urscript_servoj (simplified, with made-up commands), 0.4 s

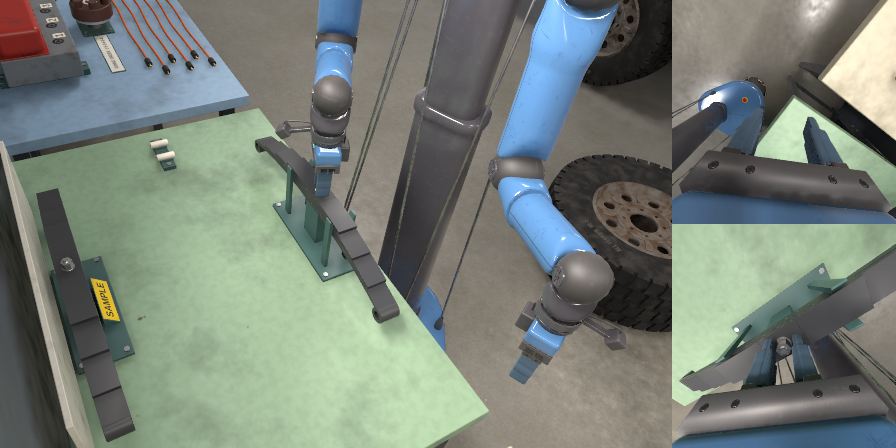R joints -34 -25 132 0 -107 -99, 240 -109 998, 0 0 -100, -73 -68 0, 25. L joints 36 -3 112 0 -109 -126, 350 411 992, 0 1 -100, 100 0 0, 58. Torso joints 845. Base. Camera 977 365 1775, -61 -35 -71, -59 80 10
right: servoj([-0.5884, -0.4450, 2.3053, -0.0017, -1.8601, -1.7314])
right: rq_move(186)
left: servoj([0.6215, -0.0439, 1.9539, -0.0077, -1.9094, -2.1932])
left: rq_move(98)
set_torso([0.845])
set_base([0.000, 0.000, 0.0000])

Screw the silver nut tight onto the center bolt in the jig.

right: servoj([-0.5880, -0.4449, 2.3042, -0.0014, -1.8593, -2.2994])
right: rq_move(232)
set_base([0.000, 0.000, 0.0003])
